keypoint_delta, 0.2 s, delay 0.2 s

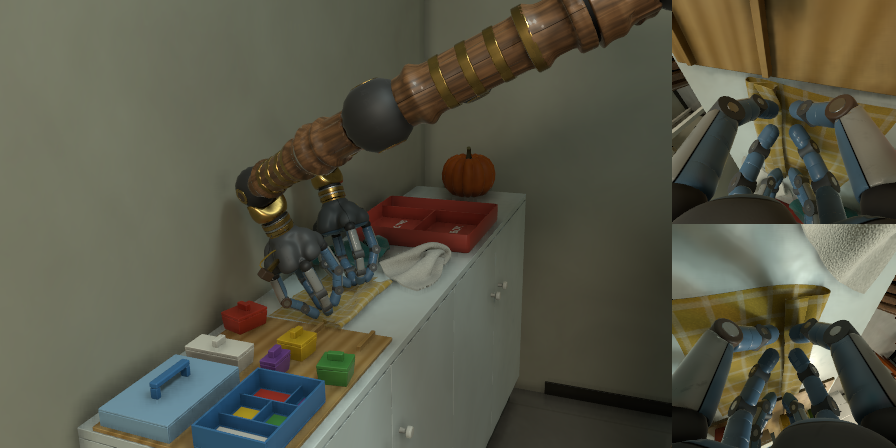R 22 599 1546, 25 91 -34, 28 -40 -87, 25, tips 0 -22 179, 22 0 179, 0 22 179, -22 0 179. L -51 600 1400, 42 91 3, -85 40 -33, 25, tips 0 23 179, 22 0 179, 0 -22 179, -22 0 179. Base. Camera 1391, -1 29 96, 100 4 0

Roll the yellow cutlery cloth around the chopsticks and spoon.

R499494500493505512500497492t500494500i507500500m500507500r494500500 L500493502487505497505499503t500506500i507500500m500494500r494500500 B500500500
